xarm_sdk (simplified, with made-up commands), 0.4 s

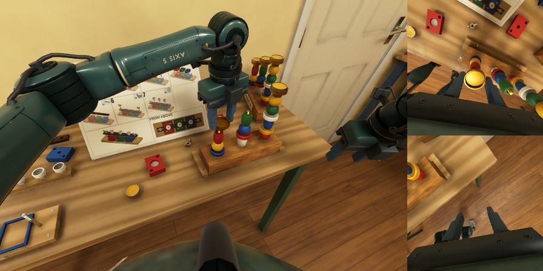R 425 -322 142, 25 0 -97, 1 -100 1, 53. L 494 -22 185, 0 -1 -100, 60 -80 1, 45. Base. Camera 111 4 503, 71 4 -70, 5 -100 0
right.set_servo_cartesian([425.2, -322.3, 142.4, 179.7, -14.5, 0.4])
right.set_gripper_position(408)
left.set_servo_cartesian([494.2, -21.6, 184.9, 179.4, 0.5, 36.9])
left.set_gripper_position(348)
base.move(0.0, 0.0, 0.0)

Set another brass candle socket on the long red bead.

left.set_servo_cartesian([499.5, -17.1, 173.6, 179.3, 0.5, 36.9])
left.set_gripper_position(307)
base.move(0.0, 0.1, 0.0)
